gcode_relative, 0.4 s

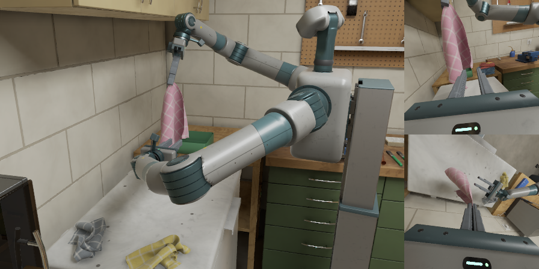R 635 45 454, 7 41 -91, -43 84 34, 2. L 570 137 230, 9 -100 0, -100 -9 0, 31. Base. Camera -35 1243 665, 38 -87 -30, -91 -40 1

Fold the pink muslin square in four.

T1 G91 G1 X0.0 Y0.0 Z0.0 A0.0 B0.0 C0.0 S0.1
T2 G91 G1 X4.3 Y-20.8 Z1.2 A-0.1 B0.1 C-2.5 S31.4
